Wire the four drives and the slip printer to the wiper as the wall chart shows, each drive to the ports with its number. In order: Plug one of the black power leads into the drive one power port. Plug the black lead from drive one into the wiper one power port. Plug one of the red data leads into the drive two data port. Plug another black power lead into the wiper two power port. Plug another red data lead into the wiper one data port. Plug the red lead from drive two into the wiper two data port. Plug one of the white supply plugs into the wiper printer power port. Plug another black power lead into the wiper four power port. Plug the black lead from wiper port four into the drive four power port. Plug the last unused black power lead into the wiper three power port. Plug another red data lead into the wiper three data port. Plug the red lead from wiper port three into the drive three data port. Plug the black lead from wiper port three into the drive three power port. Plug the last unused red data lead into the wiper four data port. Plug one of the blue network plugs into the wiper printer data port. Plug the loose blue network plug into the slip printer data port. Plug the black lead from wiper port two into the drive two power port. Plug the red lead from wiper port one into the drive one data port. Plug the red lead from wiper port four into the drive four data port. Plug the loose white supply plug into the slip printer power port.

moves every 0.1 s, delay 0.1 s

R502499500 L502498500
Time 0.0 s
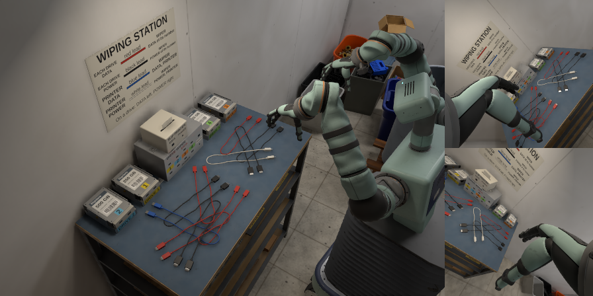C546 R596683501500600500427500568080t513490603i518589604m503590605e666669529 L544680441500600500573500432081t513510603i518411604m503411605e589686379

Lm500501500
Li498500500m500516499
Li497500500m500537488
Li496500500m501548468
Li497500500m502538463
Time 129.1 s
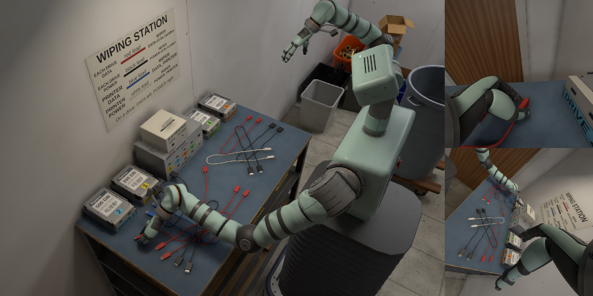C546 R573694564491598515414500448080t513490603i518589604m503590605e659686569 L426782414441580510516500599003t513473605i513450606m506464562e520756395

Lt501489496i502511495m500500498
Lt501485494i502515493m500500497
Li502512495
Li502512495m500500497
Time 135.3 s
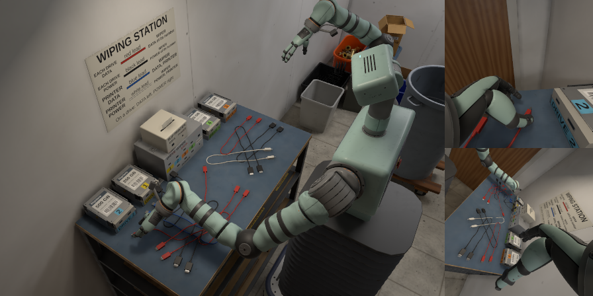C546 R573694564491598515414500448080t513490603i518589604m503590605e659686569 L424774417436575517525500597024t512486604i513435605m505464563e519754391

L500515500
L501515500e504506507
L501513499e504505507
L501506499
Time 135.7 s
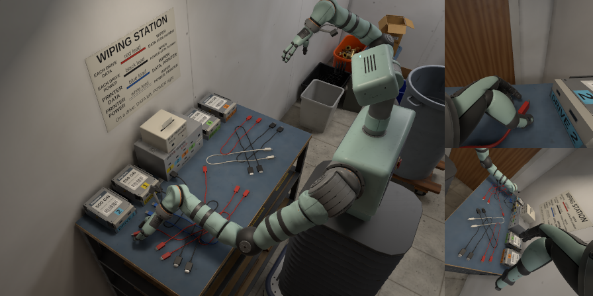C546 R573694564491598515414500448080t513490603i518589604m503590605e659686569 L423781417435574516524501597024t512486604i513435605m505464563e521756394

hold
L501499499
hold
Lt500497500i500502500
Lt500495500i500504500
hold
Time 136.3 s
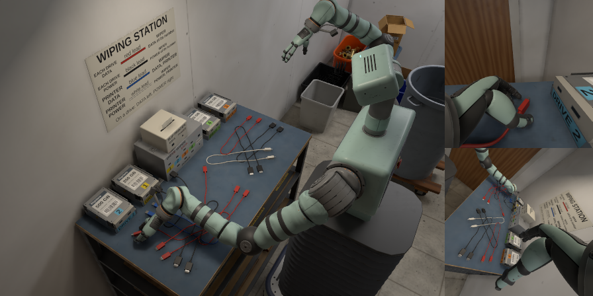C546 R573694564491598515414500448080t513490603i518589604m503590605e659686569 L424782417435574516524501597022t512484604i513437605m505464563e521756394

Lt500496500i500504500
Lt500497500i500504500
Lt500497500
Lt500497500i500503500
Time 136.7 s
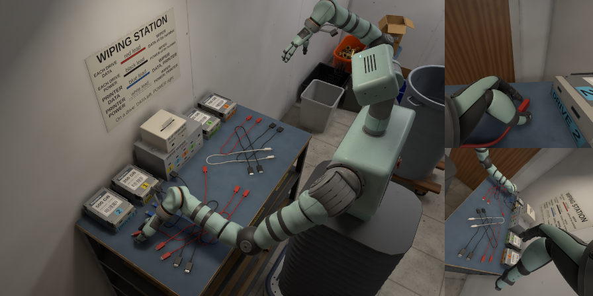C546 R573694564491598515414500448080t513490603i518589604m503590605e659686569 L424781417435574516524501597015t512480604i513442605m505464563e521756394

Lt500497500i500504500
Lt500497500
Lt500497500i500504500
Lt500497500i500504500
Lt500497500
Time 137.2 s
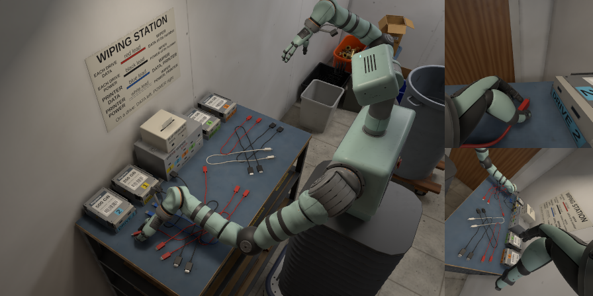C546 R573694564491598515414500448080t513490603i518589604m503590605e659686569 L424781417435574516524501597009t513477604i513446605m505464563e521756394

Lt500497500i500504500
Lt500497500i500504500
Lt500496500i500504500
Lt500496500i501504500
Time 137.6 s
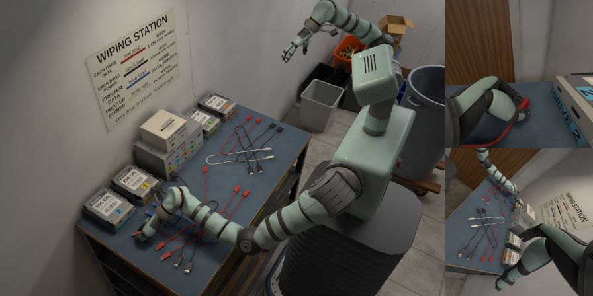C546 R573694564491598515414500448080t513490603i518589604m503590605e659686569 L424781417435574516524501597005t513474604i513449605m505464563e521756394

Lt500496499i500504499
Lt501487496i502513495m500500498
Lt502478490i504521489m500500497
Lt503477489i505522488
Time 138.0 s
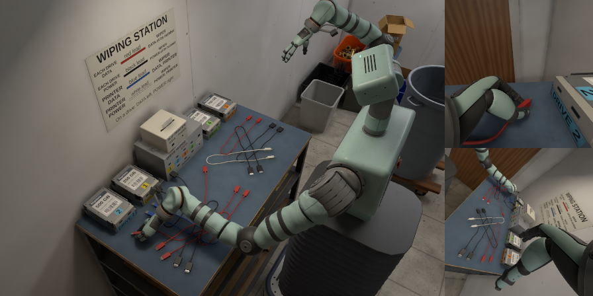C546 R573694564491598515414500448080t513490603i518589604m503590605e659686569 L423781417435574516524501597000t513471604i514453605m505463562e521756394

Lt503477489i504522488m500500497
Li504521489m500500497
Lt504478490
Lm500500497
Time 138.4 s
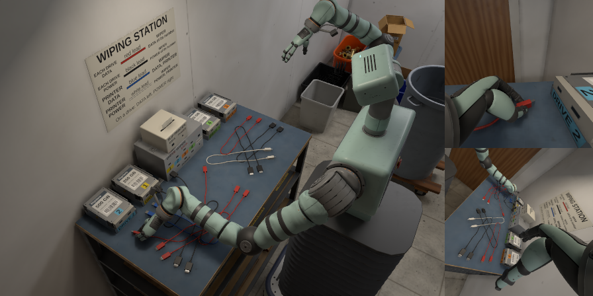C546 R573694564491598515414500448080t513490603i518589604m503590605e659686569 L424781417435574516524501597000t512468603i515455604m505463558e521756394

hold
L501498499502500499500t506475488i505524486m500500497
L501494498508503498500t507471484i506528482
L500489497514507496500i506529482m500500498
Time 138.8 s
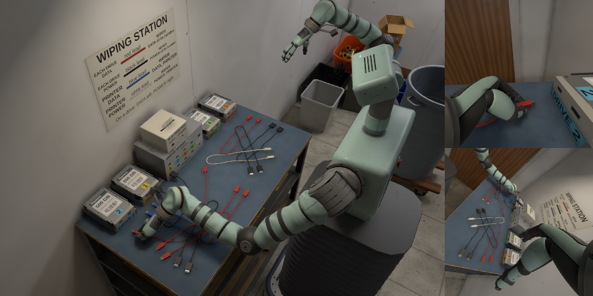C546 R573694564491598515414500448080t513490603i518589604m503590605e659686569 L424781417437574521526495596000t511469603i514455604m505463555e521756392

L499488496517508495500t508469483m500499498
L498490496517508495500
L497491497517508494500
L496491497517508493500
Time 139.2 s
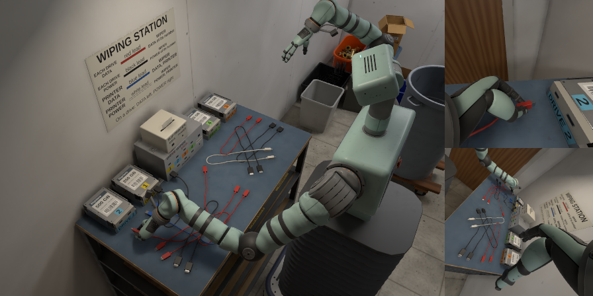C546 R573694564491598515414500448080t513490603i518589604m503590605e659686569 L423777417445571544535472589000t511469603i514454604m505462553e521755387

L495492497517508493500e493490490
L494493497517508493500i507530480
L492492496517508492500
L491493496515508492500
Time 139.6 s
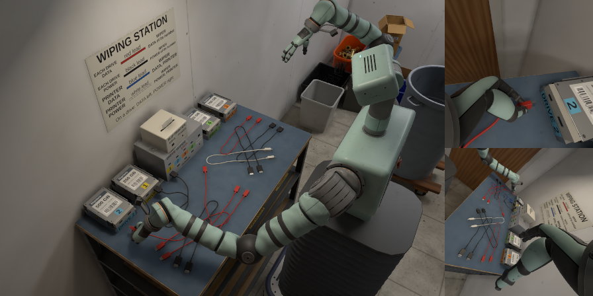C546 R573694564491598515414500448080t513490603i518589604m503590605e659686569 L421774417460563567540446574000t511469603i514454604m505462553e517750384

L495495497509505495500
L499497499
Lt509469482i507530481
hold
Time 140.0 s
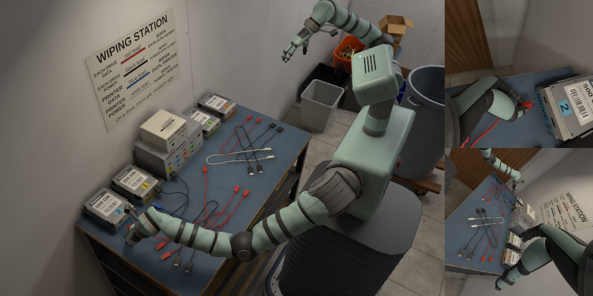C546 R573694564491598515414500448080t513490603i518589604m503590605e659686569 L419773417468557576540436565000t511469603i514454604m505462553e515747384

hold
hold
L502499501 B500502500
L503499502 B500503500
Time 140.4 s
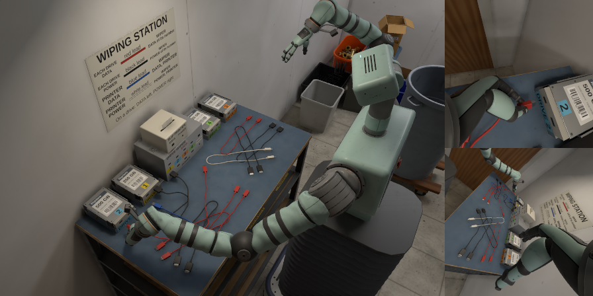C546 R573694564491598515414500448080t513490603i518589604m503590605e659686569 L419773417468557576540436565000t511469603i514454605m505462553e515748384

L503499502 B500504500
L504498504 B500505500
L504498505 B500507500
L505499506t510469482 B500508500
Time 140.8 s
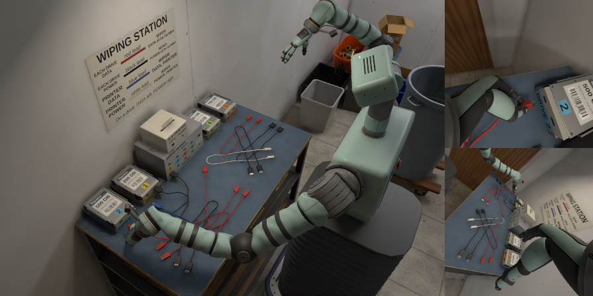C546 R572694562491598515414500448080t513490603i518589604m503590605e657686567 L419773417468557576540436565000t511469603i514454605m505462553e514749383

L505499506 B500509500
L506499507 B500509500
L506498508 B500510500
L507498509 B499512500
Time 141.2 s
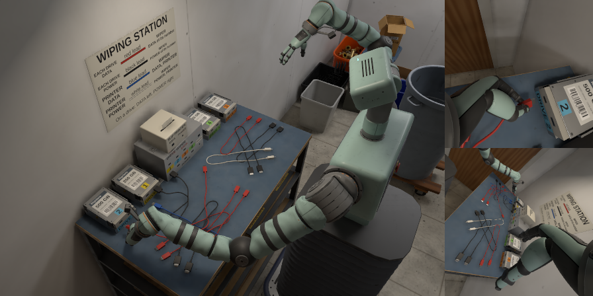C546 R569694559491598515414500448080t513490603i518589604m503590605e655686563 L419773417468557576540436565000t517468603i514454605m505462553e513751380

L508499510t501471483i507530480 B499513500
L508499510t497473485i507531480 B500513500
L508498510t492475485i507531479 B500514500
L508499512t489478488i506527482 B500514500
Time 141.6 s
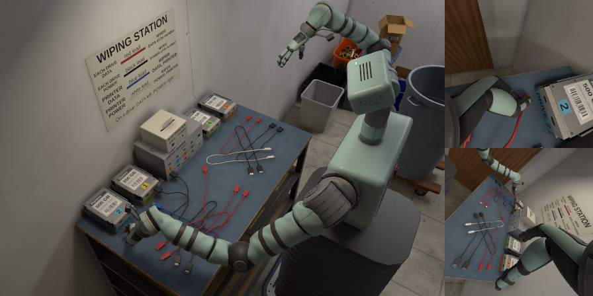C546 R566694553491598515414500448080t513490603i518589604m503590605e652686558 L419773416468557576540436565000t531455596i515463601m505462553e512753377

L508499513t487486493i505520486 B500515500
L509498513t486491497i504516491 B500516500
L509498512t484496500i502512494m500500501 B499516500
L509499512t483501503i501508497m500500502 B499516500
